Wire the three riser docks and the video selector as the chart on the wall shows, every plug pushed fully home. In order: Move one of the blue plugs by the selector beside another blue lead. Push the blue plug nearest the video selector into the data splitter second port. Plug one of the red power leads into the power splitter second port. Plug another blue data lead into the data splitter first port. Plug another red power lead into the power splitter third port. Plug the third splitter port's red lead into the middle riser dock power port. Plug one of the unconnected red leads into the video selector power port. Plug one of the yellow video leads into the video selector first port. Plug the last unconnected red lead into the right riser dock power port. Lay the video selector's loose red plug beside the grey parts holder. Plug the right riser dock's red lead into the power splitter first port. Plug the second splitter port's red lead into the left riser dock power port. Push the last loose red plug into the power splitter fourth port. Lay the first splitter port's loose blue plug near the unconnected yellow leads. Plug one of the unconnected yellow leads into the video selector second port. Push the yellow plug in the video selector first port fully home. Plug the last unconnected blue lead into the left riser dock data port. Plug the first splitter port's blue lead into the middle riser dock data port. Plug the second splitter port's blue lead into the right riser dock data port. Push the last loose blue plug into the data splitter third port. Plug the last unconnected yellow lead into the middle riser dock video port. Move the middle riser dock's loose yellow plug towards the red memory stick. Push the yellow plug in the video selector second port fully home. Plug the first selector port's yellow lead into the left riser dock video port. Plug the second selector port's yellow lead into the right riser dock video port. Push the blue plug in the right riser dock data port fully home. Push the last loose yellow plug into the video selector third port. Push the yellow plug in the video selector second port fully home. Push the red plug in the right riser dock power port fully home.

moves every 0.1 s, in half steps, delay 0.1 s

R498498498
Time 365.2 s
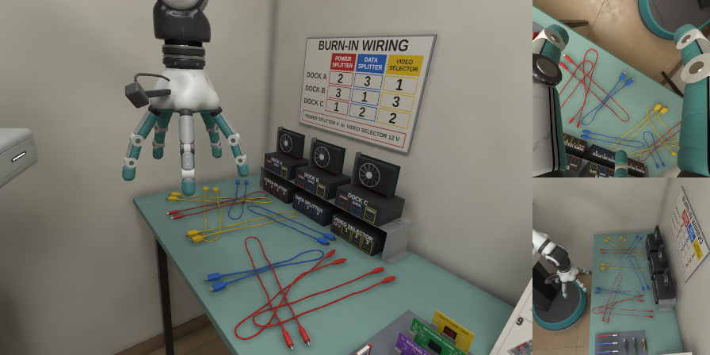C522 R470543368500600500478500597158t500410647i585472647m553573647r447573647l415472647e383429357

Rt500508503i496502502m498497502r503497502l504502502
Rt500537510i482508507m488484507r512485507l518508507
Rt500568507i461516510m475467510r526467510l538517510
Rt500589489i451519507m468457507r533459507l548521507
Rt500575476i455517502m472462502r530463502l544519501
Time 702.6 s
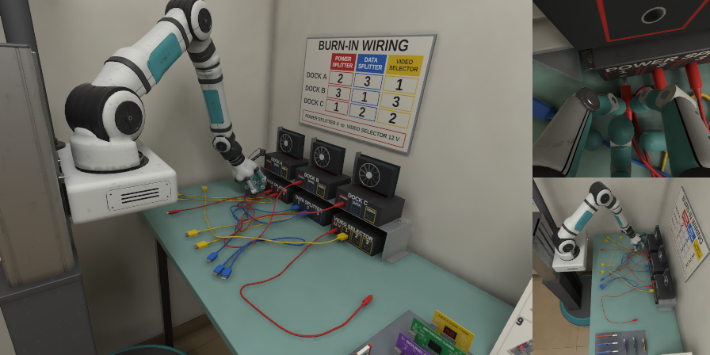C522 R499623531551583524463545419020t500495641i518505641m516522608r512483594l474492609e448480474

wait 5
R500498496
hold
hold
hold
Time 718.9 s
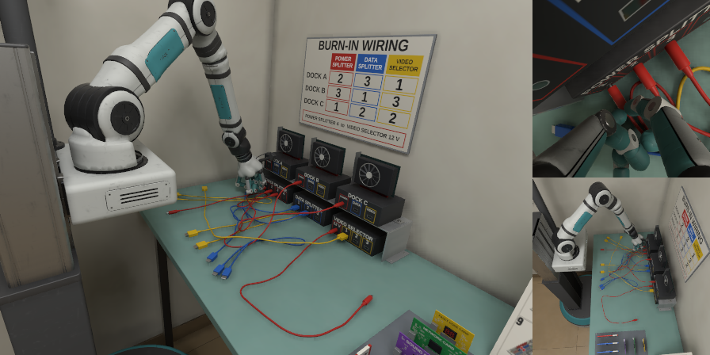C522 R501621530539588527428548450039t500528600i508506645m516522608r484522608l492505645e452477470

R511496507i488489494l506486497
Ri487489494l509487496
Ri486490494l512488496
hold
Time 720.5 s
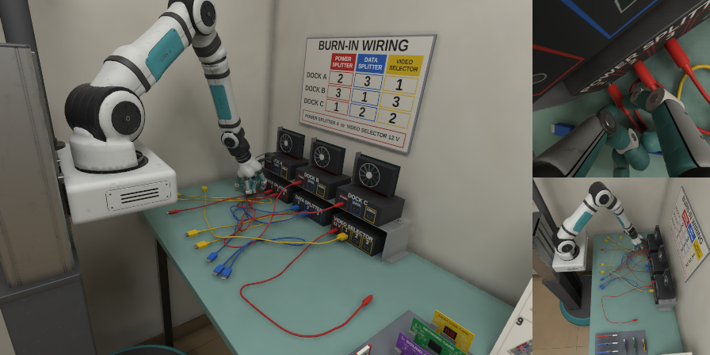C522 R501621531540588527428548450039t500528600i515498646m516522608r484522608l484497646e452477470

Ri509497500l491497499
Ri508496500l493497501
Ri504497501l497498501
R500498496i501497501l500498501
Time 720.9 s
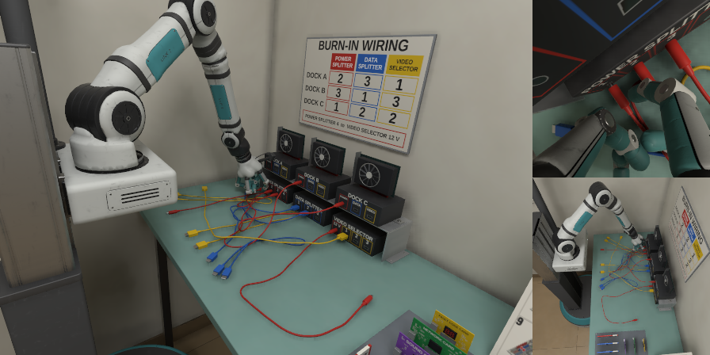C522 R501621531540587527428548450039t500528600i524494645m516522608r484522608l476494646e452477470

Rl501499501
hold
hold
R500502494
R499504492
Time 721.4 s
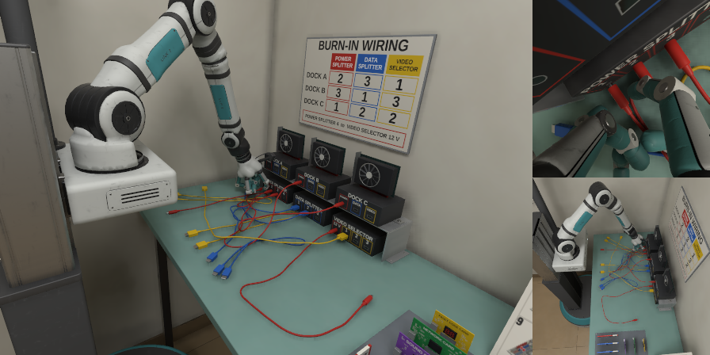C522 R501621530540587527428549450039t500528600i523493646m516522608r484522608l477493647e452477470

R501506492
R499506492
R493504489i501500501
R487500485i502501502
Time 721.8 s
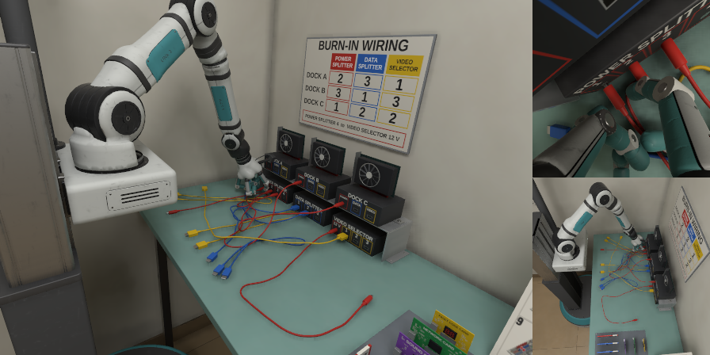C522 R500623529540587527428549450039t500528600i522491646m516522608r484522608l477493647e452478470

R489498489i504502503
hold
Ri501501500
Ri500501498
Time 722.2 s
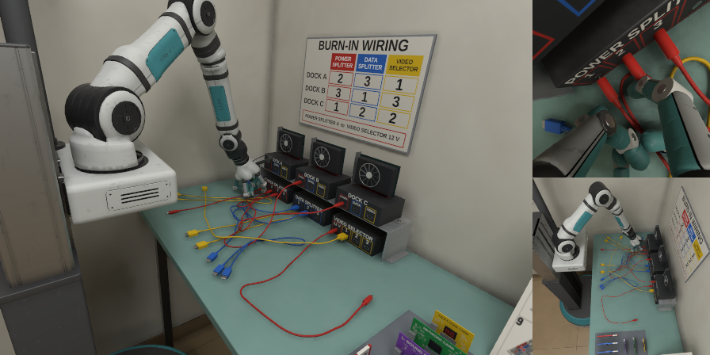C522 R499623528540587527428548450039t500528600i524493648m516522608r484522608l477493647e452477470

Ri502500498l509503500
Ri491502500
Ri491502500l509503500
Ri491502500l510503498
Ri490503499l511503497
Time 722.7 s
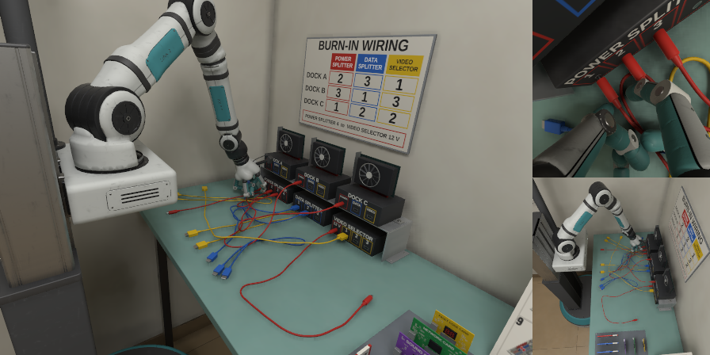C522 R499623528540587527428548450039t500528600i517495647m516522608r484522608l486496647e452477470

Ri489503498
Ri490503497l506502498
Ri489503495l509502496
Ri486504492l513502494
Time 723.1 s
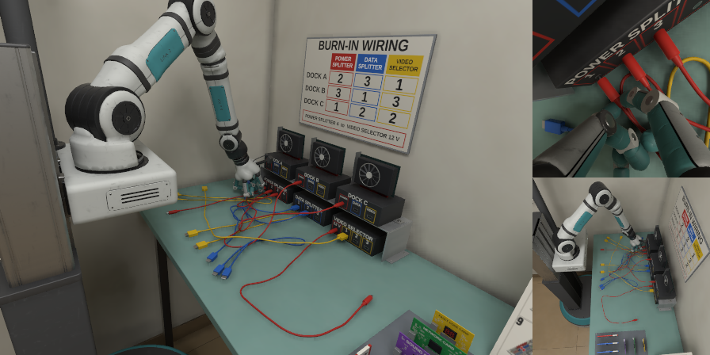C522 R499623528540587527428548450039t500528600i510497647m516522608r484522608l492498646e452477470

Rl516503491
Rl518502489
Rl519502487
Rl518501488
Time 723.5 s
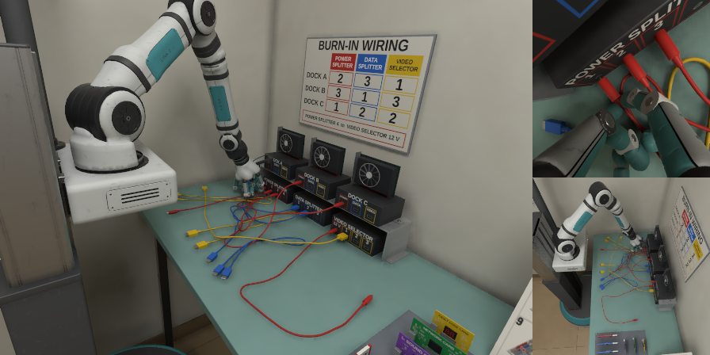C522 R499623528540587527428549450039t500528600i511498647m516522608r484522608l493499646e452477470

R500498498
R502496504
R507494507
R509492511
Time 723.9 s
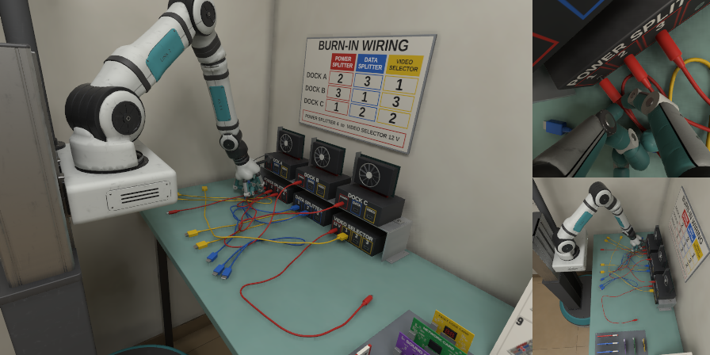C522 R499623529540588527428548450039t500528600i511500647m516522608r484522608l494501645e452477470

R513492513
R515494513
R517494513
R515494511
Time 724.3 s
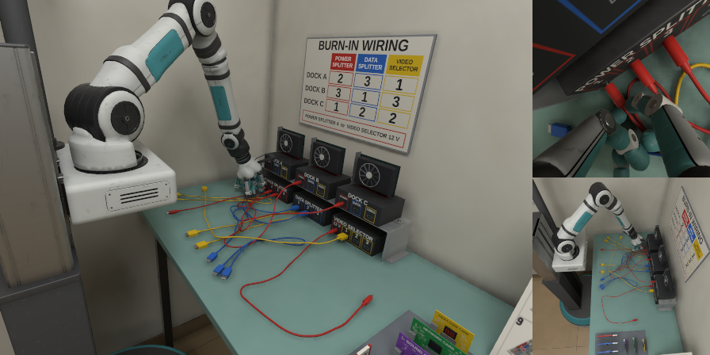C522 R500622530539588527428548450039t500528600i511506646m516522608r484522608l494507644e452478470

hold
hold
R509494507
hold
R509494509
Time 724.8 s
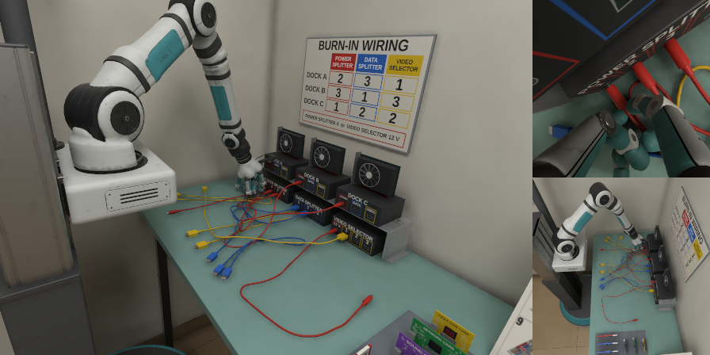C522 R501622530539588527428548450039t500528600i511507645m516522608r484522608l494508643e453478470

hold
hold
hold
hold
R509494509
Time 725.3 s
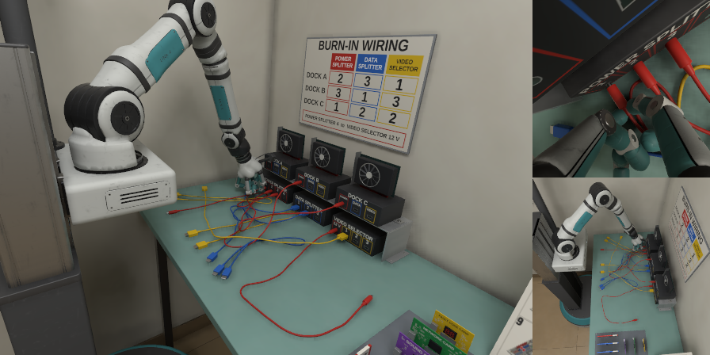C522 R500622531539588527428548450039t500528600i512507645m516522608r484522608l494508643e452478470

hold
R511494509
Rl502485501
Rl501485501
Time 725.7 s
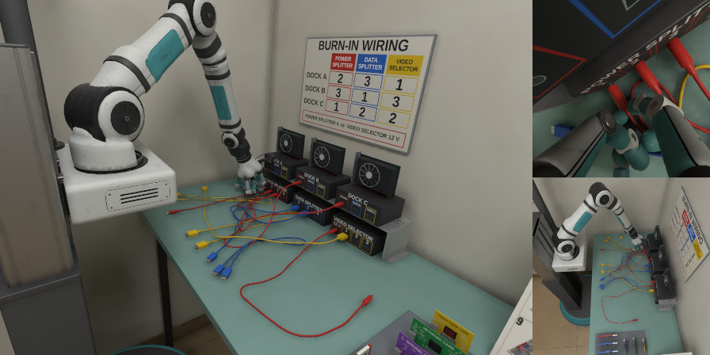C522 R500622531539588527428548450039t500528600i511508645m516522608r484522608l494507644e452478470

R511496507l501485500
Rl507486497
Rl515490492
Rl520495490
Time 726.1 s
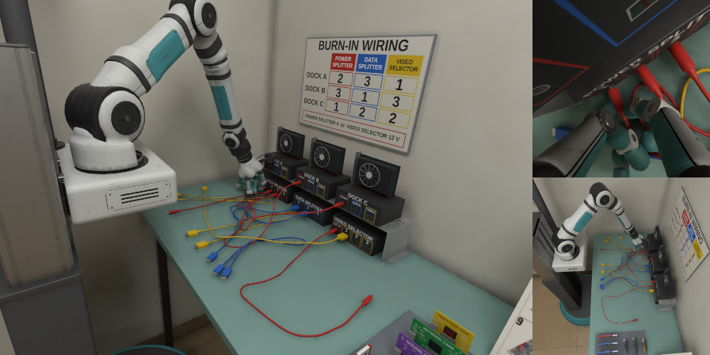C522 R501622531540588527428548450039t500528600i506508643m516522608r484522608l489492647e453478470

R506496500
R508496495
R512496497
R514496501
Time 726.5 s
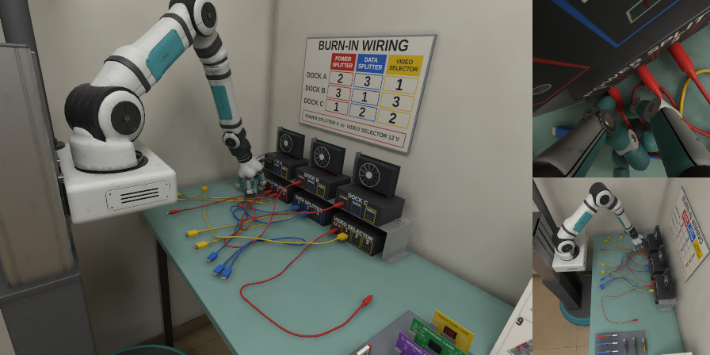C522 R501622531539588528428548450039t500528600i507509643m516522608r484522608l492488646e453478470

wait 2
Rl516500491
hold
Ri507497502l498498499
Ri509497501l491497500
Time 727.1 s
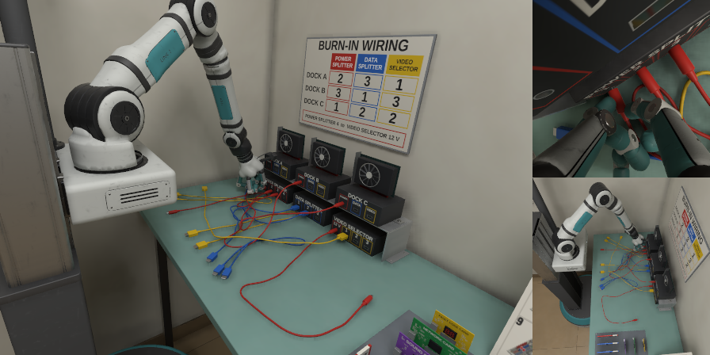C522 R502621531539588528428548450039t500528600i507510643m516522608r484522608l492489646e453478470

Ri509496501
Ri508495501l491498500
Ri509493501l489500500
Ri510494502l488501500
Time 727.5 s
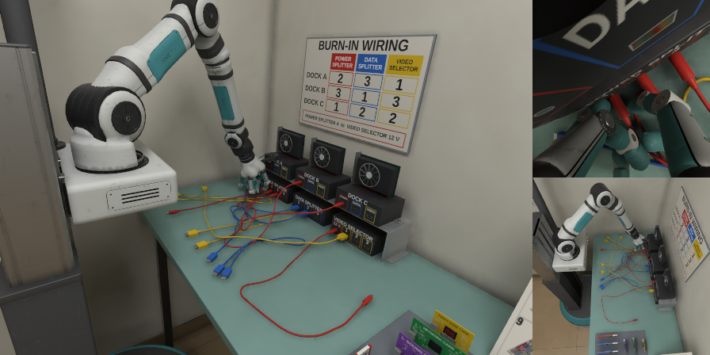C522 R503621532540587527428548450039t500528600i517505644m516522608r484522608l483487645e453478470

Ri507495502l492501501
Ri503494502l498503501
Ri500493502l502503501
Ri500493501l503502501
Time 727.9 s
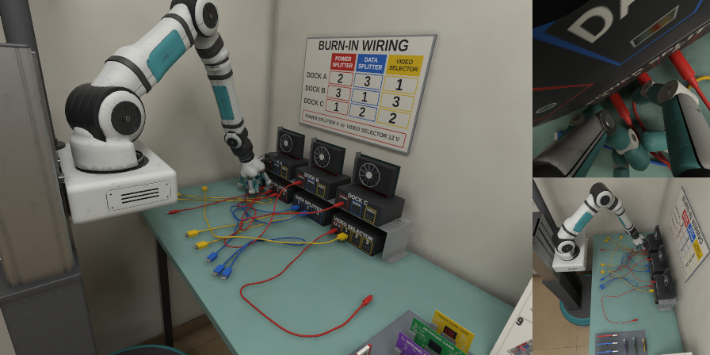C522 R503621532540587527428549450039t500528600i524497646m516522608r484522608l474489646e453478470

Ri499496500l502502500
Ri499499500
hold
hold
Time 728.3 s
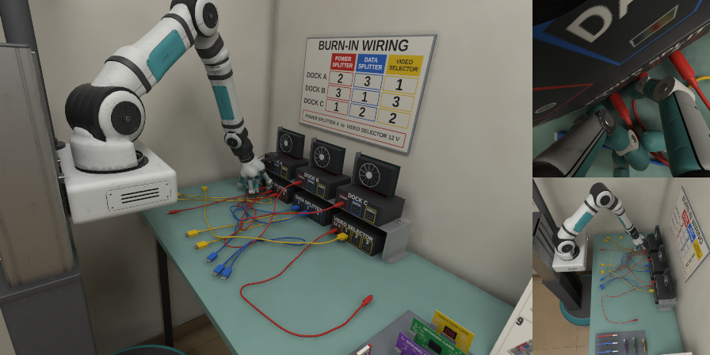C522 R503621532540587527428548450039t500528600i524493647m516522608r484522608l477492647e453478470

R494498494l500501500
R487500491
R483500489
R485500489
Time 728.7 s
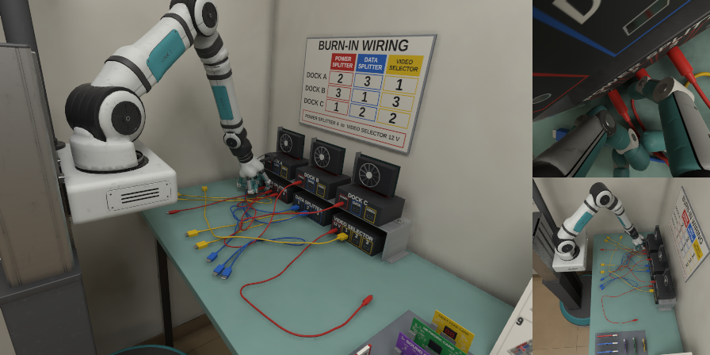C522 R501622531540588527428548450039t500528600i523493647m516522608r484522608l476492647e452477470

R487500487
R489502487
R493500491
hold
